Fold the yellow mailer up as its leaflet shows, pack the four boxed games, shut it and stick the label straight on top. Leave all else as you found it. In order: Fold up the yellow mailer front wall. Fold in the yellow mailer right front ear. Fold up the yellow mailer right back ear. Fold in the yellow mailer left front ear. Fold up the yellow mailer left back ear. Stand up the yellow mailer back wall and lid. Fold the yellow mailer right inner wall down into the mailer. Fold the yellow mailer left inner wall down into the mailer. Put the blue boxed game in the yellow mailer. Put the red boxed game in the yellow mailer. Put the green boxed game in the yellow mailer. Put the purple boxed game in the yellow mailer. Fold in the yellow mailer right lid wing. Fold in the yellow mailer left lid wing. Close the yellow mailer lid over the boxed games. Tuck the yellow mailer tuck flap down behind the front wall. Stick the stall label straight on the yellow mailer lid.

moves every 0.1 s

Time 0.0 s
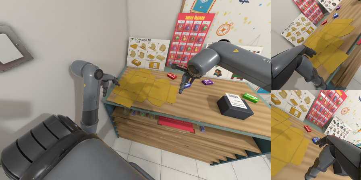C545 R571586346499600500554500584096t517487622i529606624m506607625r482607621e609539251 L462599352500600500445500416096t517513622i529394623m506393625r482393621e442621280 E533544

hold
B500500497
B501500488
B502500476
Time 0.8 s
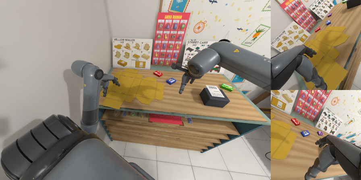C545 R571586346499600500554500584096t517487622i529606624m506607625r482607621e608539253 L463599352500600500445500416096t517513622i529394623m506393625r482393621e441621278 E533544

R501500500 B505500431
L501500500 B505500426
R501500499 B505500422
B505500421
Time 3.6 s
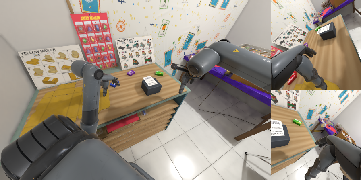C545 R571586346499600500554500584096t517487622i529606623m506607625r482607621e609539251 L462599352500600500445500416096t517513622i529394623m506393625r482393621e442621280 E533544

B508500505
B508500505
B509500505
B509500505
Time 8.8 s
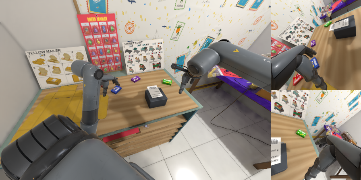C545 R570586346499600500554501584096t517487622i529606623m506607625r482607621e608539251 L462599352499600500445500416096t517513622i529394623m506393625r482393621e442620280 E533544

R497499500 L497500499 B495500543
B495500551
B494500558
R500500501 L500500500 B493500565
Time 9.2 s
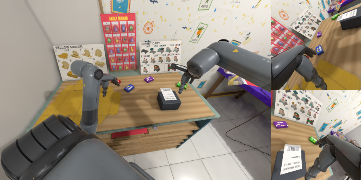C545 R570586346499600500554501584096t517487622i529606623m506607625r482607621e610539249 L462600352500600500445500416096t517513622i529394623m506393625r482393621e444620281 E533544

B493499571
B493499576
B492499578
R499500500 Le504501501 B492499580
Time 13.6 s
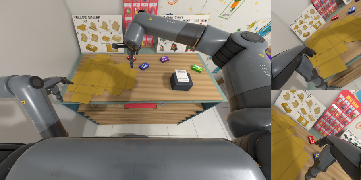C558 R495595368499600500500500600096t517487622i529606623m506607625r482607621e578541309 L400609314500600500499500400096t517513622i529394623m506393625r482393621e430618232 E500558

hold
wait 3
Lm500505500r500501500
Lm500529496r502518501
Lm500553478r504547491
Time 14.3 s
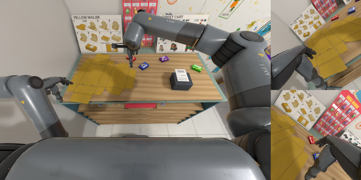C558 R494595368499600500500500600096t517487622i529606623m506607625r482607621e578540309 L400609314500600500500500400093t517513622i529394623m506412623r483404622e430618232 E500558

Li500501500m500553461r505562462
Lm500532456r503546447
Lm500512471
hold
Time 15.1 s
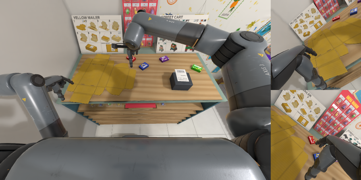C558 R494595368499600500500500600096t517487622i529606623m506607625r482607621e578541310 L401609318505600498504497400062t517509623i528405626m506456575r487460567e428617233 E500558

R500501501 L513503541493487487500t500490501i499511497e490496538
L517503548491484485500t500489498i499509490
L520504555489479485500t500490493i499511485
R499500500t500502501i500498501m500498500r500498500 L521505560487475487500t500489488i499511488
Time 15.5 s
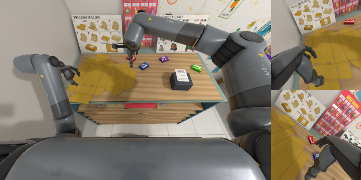C558 R494596368499600500500500600096t517487622i529606624m506607625r482607621e578541309 L410611340529595487528479407039t517494620i527421612m506456575r487460567e426614253 E500558

R487505499500496501500t500507502i499493501m500492500r501492500 L520509563486471490500t500488486i500503493
R473511498499492503500t500511501i499489501m500488500r501488500 L516514564485466494500t500491492i500499500
R459517497498489505500t500508501i499494500m500490500 L507519559487463500500t500495500i499506498m500500499r500499499
R450521497498487506500t500505500i500496500m500495500 L497522553489462505500t500502500i500502500m500500501r500499500
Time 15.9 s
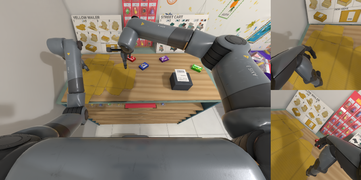C558 R481601367494600497487502599081t517498624i528596625m506595625r483595621e572544311 L415618366542589486567459439026t517484611i526426609m506456574r487460566e431605277 E500558

R445523496499485506500t500502500i500498500m500499500 L485523545493461508500t500500498m500500501
R443524496499484507500t500509501i500494501m500498500 L475521537497461511500t501492495i500505498m500500498r500500499
R442524496499484507500t500502500i500499500m500499500 L467518529500464514500t500501498i500499500m500500499r500501500
R442524496499484507500t500499500 L461515523502466515500t500500499i500500501
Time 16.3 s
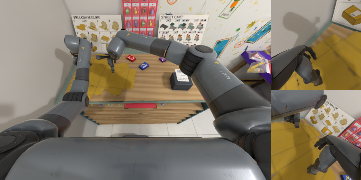C558 R456611365486599492464503593074t517502624i528593625m506594625r483595621e556552312 L404626382531595502594470487024t518482608i526427608m506456574r487460566e433594291 E500558

R442524497499484507500 L459510517504469515500i500497501m500500501r500500501
R445523497499485507500 L460505512506473514500t500499500
R454519497499488506500 L464502508506478512500i500499500
R463515498499490505500 L468499505506482511500
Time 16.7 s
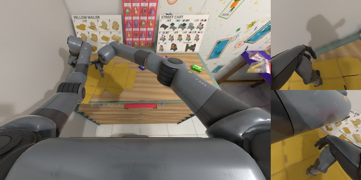C558 R434620364480597486445501584078t517499624i528594625m506594625r483595621e536561307 L387629387509598516597488522025t518482608i527425609m506456575r487460567e431585298 E500558

R479509499 L481498502504489507500
hold
R500500501501500501500
hold
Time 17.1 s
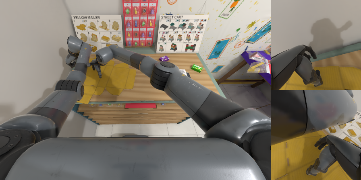C558 R430622364479597485443500582078t517499624i528594625m506594625r483595621e528563304 L383628388503598519595491529025t518482608i527425609m506456575r487460567e430582299 E500558

hold
hold
R500499500
L500499500
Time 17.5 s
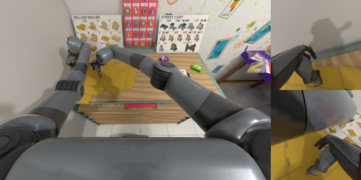C558 R430622364479597485443500582078t517499624i528594625m506594625r483595621e529563304 L383628388503598519595491528025t518482608i527425609m506456575r487460567e431582299 E500558

Re502502502 Le498504500
R500499499e503505503 Le498509500
Re504507504 Le499513501
Re504508504 Le499514501
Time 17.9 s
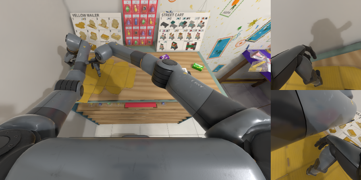C558 R430618363479597485443500582078t517499624i528594625m506594625r483595621e530561305 L383624388503598519596491528025t518482608i527425609m506456575r487460567e430582299 E500558

Re504510504 Le498515502
Re503511503 Le498515502
Re503510503 Le499515502
Re502509503 L500499499e499513502
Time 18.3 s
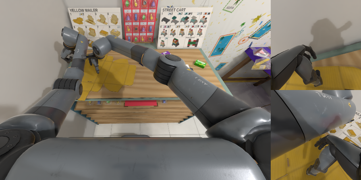C558 R430610364479597485443500582078t517499624i528594625m506594625r483595621e532558307 L383616388503598519596491528025t518482608i527425609m506456575r487460567e429580300 E500558

R500501500e501508502 Le499511502
Re501506502 L500500500e500508502
L501501500e500506501
hold
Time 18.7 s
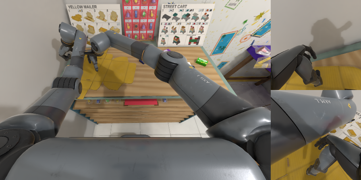C558 R430605364479597485442500582078t517499624i528594625m506594625r483595621e532555307 L383611388503598519596491528025t518482608i527425609m506456575r487460567e429579301 E500558

L500500499
hold
hold
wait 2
L500499502501500500500
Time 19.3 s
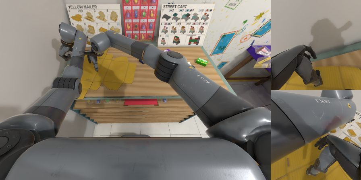C558 R430605364479597485442500582078t517499624i528594625m506594625r483595621e532555307 L383611388503598519595491528025t518482608i527425609m506456575r487460567e429579300 E500558

L500496504502500500500e492498499
L501495505502500500500e485497497
L501498504502500501500e481497495
L502503503501501500500e480496494
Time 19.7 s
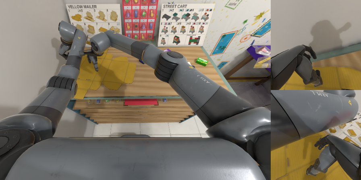C558 R430605364479597485442500582078t517499624i528594625m506594625r483595621e532555307 L383609390502598522596491528025t518482608i527425609m506456575r487460567e424578299 E500558

L502508500e480497493
L501512496498500499500e482497493
L500512494497499499500e485496494
L500508496e491498497
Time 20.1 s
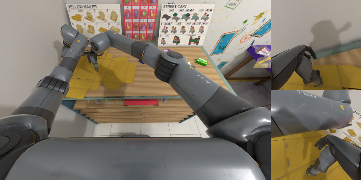C558 R430605364479597485442500582078t517499624i528594625m506594625r483595621e532555307 L384614389503598520595491529025t518482608i527425609m506456575r487460567e416576297 E500558

L500503498e496500498
hold
hold
hold
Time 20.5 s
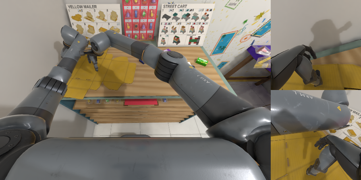C558 R430605364479597485442500582078t517499624i528594625m506594625r483595621e532555308 L384615388503598519595491529025t518482608i527425609m506456575r487460567e415576296 E500558

R500514499 L501511500
R501527498 L501521500499501501500
R501530498 L500521500
R500525499 L500514500500500500500
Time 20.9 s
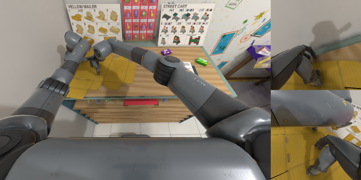C558 R430613363479597485443500582078t517499624i528594625m506594625r483595621e532559306 L384621388503598518596492528025t518482608i527425609m506456575r487460567e416578296 E500558

R500522498 L504508499
R501521498e495505497 L507503499
R501521499 L506502500
L504504502
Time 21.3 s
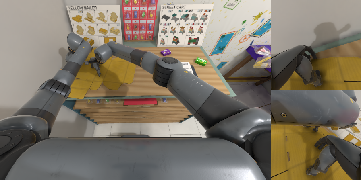C558 R429617364477597488443496582078t517499624i528594625m506594624r483595620e530560307 L385623389503598519596492528026t518482608i527424609m506456575r487460567e416580297 E500558

Rr500499502 L504505503
Rr500499502 L504504503
Li500504499
Rt499502500 L501504503
Rm500501500r500500502 Li500507498
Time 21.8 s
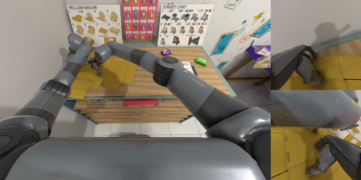C558 R429616365478597489443496582079t517498624i528594625m506593624r483594620e530559307 L387623388503598519596492528027t518482608i527421610m506456575r487460567e417580297 E500558

hold
Rm500502500r500500503 Li500508498
Rt499503500m500501500 L505503503i499509498
L508501502
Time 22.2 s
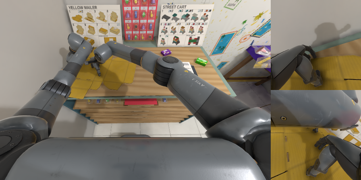C558 R429616365478597490443496582080t517498623i528594625m506595624r483593621e530559308 L387623388503598519596492528028t518482608i527420610m506456575r487460567e417580297 E500558

Rt499504500r500501502 L508500502500500498500i499511497
L506499502500500497500i499514496
Rt499506501r500503502 L504498502500499496500i499516495
Rt499507501 L505496502500499495500i499517494
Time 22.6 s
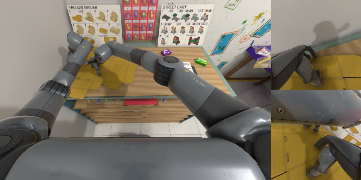C558 R430616365478597491443495582081t517497623i528594625m506595624r483592621e531559308 L388621388506598520595489528029t518482608i527418611m506456575r487460567e416580296 E500558

L506492502501500493500i499518493
Rt500508501r500504501 L508488502502500491500i499519493
L512486501502500489500i499520492
Rt500509501 L516485501502500488500i498521492
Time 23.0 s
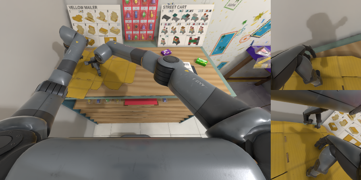C558 R430616365478597491444495582081t516497623i528594625m506595624r483593621e531559308 L390614388516596524594477527028t518482608i527420610m506456575r487460567e414580295 E500558

Rr500505501 L520488500502500488500i498521492
R501520499t500509501 L519489501502499490500i500506499
Rt500508501 L515491501502499490500i501490505
L516496501502500489500i501487506
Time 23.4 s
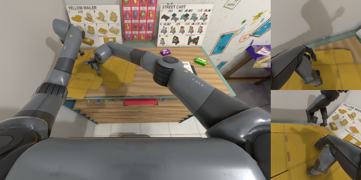C558 R429616364478597490443496582078t517500623i528594625m506595624r483595621e530559308 L397608387529592528589464526019t518482608i526437604m506456575r487460567e414581295 E500558

R500520501r500502501 L519502499502500489500e500508495
L522506499502500491500
Rr500501501 L524511500501500493500
L524515501501500495500i500499500
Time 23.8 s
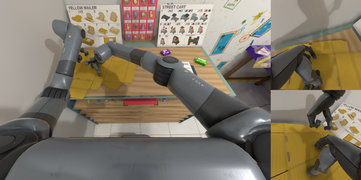C558 R429616364478597490443496582078t516500623i528594625m506595624r483595621e530559308 L407607385542585531583450525025t518482608i526426609m506456575r487460567e415586292 E500558

Rt501507501 L520520501501500495500
L515523501501500494500
L507517502500500495500
R500520501r500501501 L501506504
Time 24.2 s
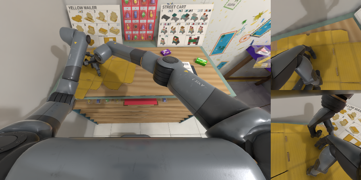C558 R429616364478597490443496582078t516499623i528594625m506595624r483595621e530559308 L417614384548581533579444523025t518482608i527425609m506456575r487460567e418591290 E500558

L497490505499501500500
Rt501508501 L494476505499501502500
L489463505499500503500
R500520500 L485457506498500503500e484472512
